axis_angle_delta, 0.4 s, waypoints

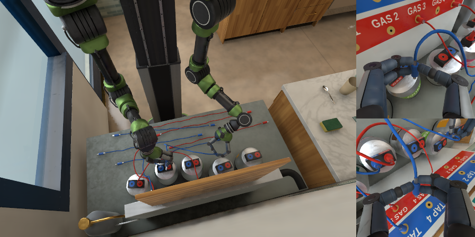R 467 -20 332, 25 53 -81, 9 82 57, 6, tips 0 -11 127, 12 12 130, -12 13 131. L 448 231 245, 77 -46 -44, -58 -80 -18, 6, tips 0 11 127, 12 -12 130, -12 -13 130. Base. Camera 717 23 1250, -46 4 -89, 14 99 -3

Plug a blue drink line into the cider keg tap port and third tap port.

right position: 4.2 12.4 0.2; rotation: 0.14 -0.09 0.99 15.4; gripper: 0.0; thumb: 0.0 1.4 -0.9; index: 0.0 -1.3 -0.7; middle: 0.0 -1.4 -0.8
left position: 5.3 1.5 2.2; rotation: -0.68 -0.61 0.41 18.5; gripper: 0.0; thumb: 0.0 -1.5 -1.0; index: 0.0 1.3 -0.7; middle: 0.0 1.4 -0.8
base: 0.0 0.0 0.0
